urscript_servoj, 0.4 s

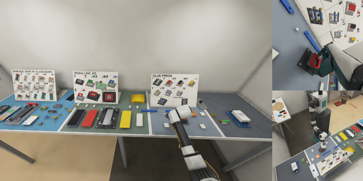R joints 16 21 90 -10 -70 5, 508 -458 38, -8 -43 -90, 98 -21 2, 30, tips 15 15 124, 15 74 125, 6 45 62, -10 43 56, -22 41 51. Torso joints 363. Base. Camera 91 -19 657, 79 -14 -60, -17 -99 0
servoj([0.2863, 0.3596, 1.5659, -0.1681, -1.2305, 0.0824])
rq_move(177)
set_thumb([0.015, 0.015, 0.124])
set_index([0.015, 0.074, 0.125])
set_middle([0.006, 0.045, 0.062])
set_ring([-0.010, 0.043, 0.056])
set_little([-0.022, 0.041, 0.051])
set_torso([0.363])
set_base([0.000, 0.000, 0.0000])

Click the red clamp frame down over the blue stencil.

servoj([0.2868, 0.3624, 1.5789, -0.1636, -1.2452, 0.0798])
rq_move(216)
set_thumb([0.018, 0.036, 0.120])
set_index([0.017, 0.054, 0.121])
set_ring([-0.011, 0.042, 0.057])
set_little([-0.021, 0.041, 0.052])
set_base([0.000, 0.000, 0.0005])
